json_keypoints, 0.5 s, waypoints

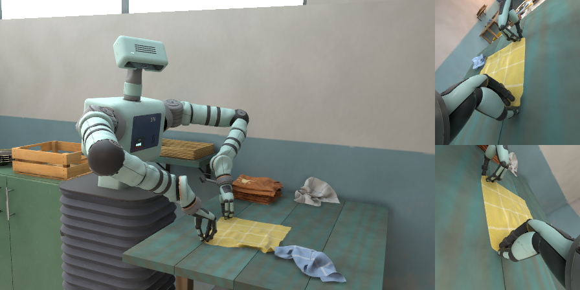R 406 -128 813, 0 0 -100, 69 73 0, 0, tips 13 31 105, 18 43 106, 3 44 105. L 387 100 812, 0 0 -100, -69 72 0, 10, tips 13 -24 105, 18 -48 105, 3 -47 105. Base. Camera 920 -1264 1324, -38 91 -16, 92 39 3
{"right": {"points": [405.2, -127.8, 932.5, 398.9, -135.0, 812.5, 412.6, -120.5, 812.6], "thumb": [12.6, 31.4, 104.7], "index": [17.5, 43.1, 105.6], "middle": [3.4, 43.6, 105.3]}, "left": {"points": [386.8, 100.0, 932.5, 376.5, 110.4, 812.4, 397.3, 88.6, 812.5], "thumb": [12.6, -24.4, 104.7], "index": [17.5, -47.7, 105.4], "middle": [3.5, -46.6, 105.0]}, "base": [0.0, 0.0, 0.000]}

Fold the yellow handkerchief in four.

{"right": {"points": [405.6, -128.8, 929.1, 399.2, -136.0, 809.0, 412.9, -121.4, 809.1], "thumb": [12.7, 40.7, 104.6], "index": [17.4, 43.8, 105.0], "middle": [3.3, 38.5, 104.9]}, "left": {"points": [387.7, 100.0, 929.1, 380.9, 106.6, 809.1, 394.7, 92.2, 809.2], "thumb": [12.7, -34.6, 104.5], "index": [17.7, -44.5, 105.0], "middle": [3.5, -38.5, 105.2]}}
